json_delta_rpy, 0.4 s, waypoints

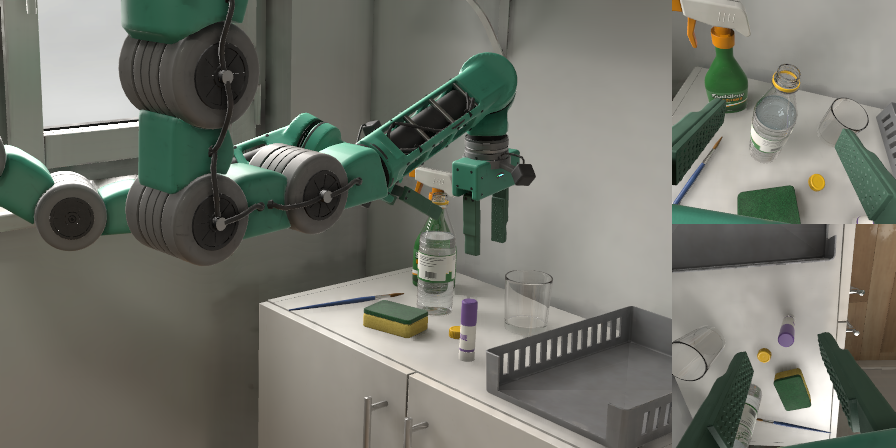R 538 -333 197, 8 -1 -100, -99 9 -8, 60. L 647 -131 206, 82 -26 -50, -30 -95 0, 104. Base. Camera -908 -1090 666, 78 56 -26, 59 -81 2

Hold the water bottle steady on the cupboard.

{"right": {"position": {"x": -0.2, "y": 0.0, "z": -0.2}}, "left": {"position": {"x": 9.5, "y": -1.5, "z": -15.9}, "rotation": {"roll": -0.3, "pitch": -1.0, "yaw": 0.1}}, "base": {"forward": -0.2, "left": 0.0, "turn_left": 0.0}}
